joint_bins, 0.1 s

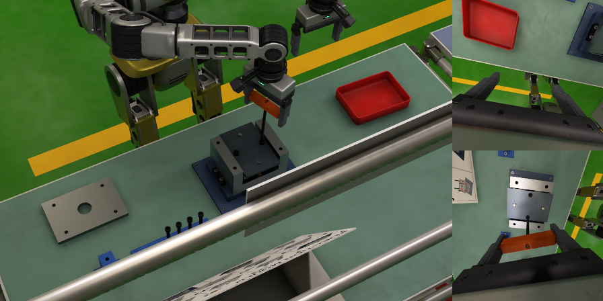R joints 116 9 -106 68 -62 91 131, 495 -26 1158, -1 -1 -100, -97 -24 1, 89. L joints 125 56 -108 117 -68 91 -128, 370 221 1134, 0 0 -100, -11 -99 0, 110. Torso joints 475. Base. Camera 1295 -699 2374, -49 35 -80, 56 83 2

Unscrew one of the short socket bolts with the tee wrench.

127 128 128 129 128 127 128 184 128 128 128 128 128 128 128 255 128 128 128 128
